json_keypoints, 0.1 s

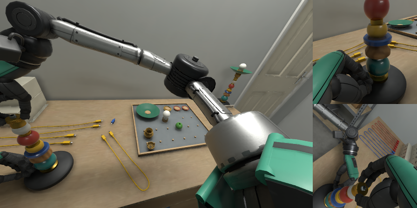R 526 45 253, 0 0 -100, 24 97 -1, 20, tips 15 29 124, 24 64 125, 5 63 125, -10 40 61, -21 40 55. L 528 93 40, -20 -58 -79, -73 63 -27, 0, tips 14 -42 124, 22 -52 126, 4 -52 125, -12 -48 120, -28 -53 109. Base. Head -41 24. Camera 171 -61 474, 58 -60 -55, -64 -76 15
{"right": {"points": [526.1, 45.4, 373.0, 521.0, 25.6, 253.1, 530.4, 64.0, 252.9], "thumb": [15.2, 29.0, 123.8], "index": [23.6, 63.7, 125.0], "middle": [5.5, 63.3, 124.6], "ring": [-10.0, 40.3, 60.9], "little": [-20.9, 40.2, 54.7]}, "left": {"points": [552.6, 163.4, 134.7, 520.9, 99.7, 37.6, 535.5, 87.1, 43.1], "thumb": [14.3, -42.4, 123.6], "index": [21.6, -51.8, 125.7], "middle": [3.9, -51.9, 124.5], "ring": [-11.9, -48.5, 120.2], "little": [-28.0, -53.1, 109.4]}, "base": [0.0, 0.0, 0.000], "head": [-0.714, 0.418]}

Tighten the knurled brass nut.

{"right": {"points": [527.1, 46.1, 371.6, 522.9, 33.8, 251.7, 530.4, 57.3, 251.6], "thumb": [18.1, 55.1, 114.0], "index": [21.6, 49.9, 120.2], "middle": [5.2, 50.6, 118.8], "ring": [-10.1, 40.5, 58.6], "little": [-20.8, 40.2, 53.4]}, "left": {"points": [553.1, 163.4, 127.2, 520.0, 100.2, 30.2, 534.6, 87.7, 35.4], "thumb": [15.1, -45.8, 122.5], "index": [20.8, -49.1, 124.9], "middle": [3.7, -51.9, 124.8], "ring": [-12.4, -51.9, 121.8], "little": [-27.9, -53.1, 109.4]}}
